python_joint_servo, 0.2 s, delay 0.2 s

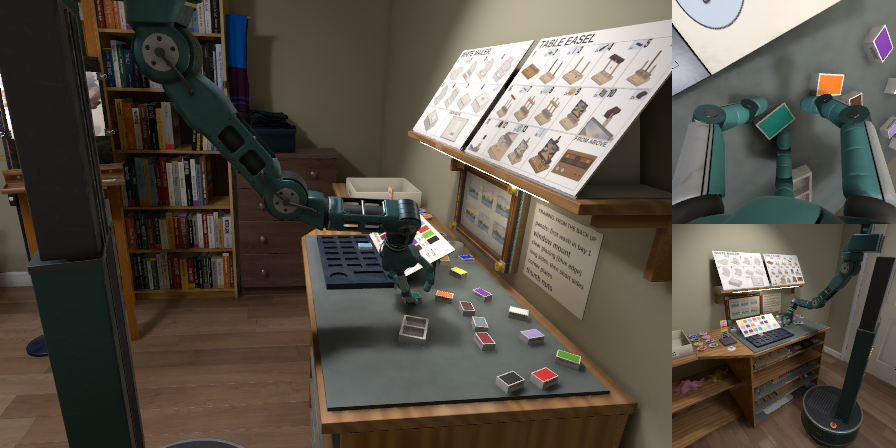R joints 17 33 54 34 -88 44, 613 -90 855, 43 -8 -90, 28 -93 22, 44, tips 0 -30 152, 26 15 152, -26 15 153. Torso joints 761. Base. Camera 45 -893 1361, 37 87 -32, 92 -38 3
arm.servo_j([0.293, 0.568, 0.948, 0.593, -1.533, 0.775])
arm.gripper.move(0.044)
arm.move_thumb(0.000, -0.030, 0.152)
arm.move_index(0.026, 0.015, 0.152)
arm.move_middle(-0.026, 0.015, 0.153)
torso.move(0.761)
base.move(0.000, 0.000, 0.000)

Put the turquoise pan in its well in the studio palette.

arm.servo_j([0.293, 0.567, 0.950, 0.593, -1.534, 0.776])
arm.gripper.move(0.033)
arm.move_thumb(0.000, -0.021, 0.152)
arm.move_middle(-0.019, 0.011, 0.153)
